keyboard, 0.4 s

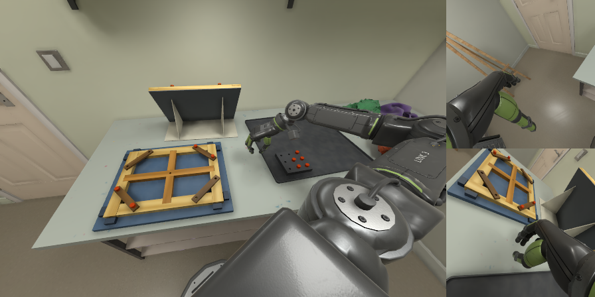R 144 457 445, 0 100 0, -98 0 18, 19, tips 15 30 124, 23 64 125, 6 64 125, -10 40 64, -22 40 57. L -524 127 -142, 0 100 0, 96 0 -29, 96, tips 15 12 123, 21 -106 124, 4 -106 125, -13 -107 122, -28 -104 102. Base. Head -38 45. Camera 548, 0 71 71, 100 0 0

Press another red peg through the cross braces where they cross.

R> d94 f1 s1 e2 ring 0 0 2 little -1 0 1
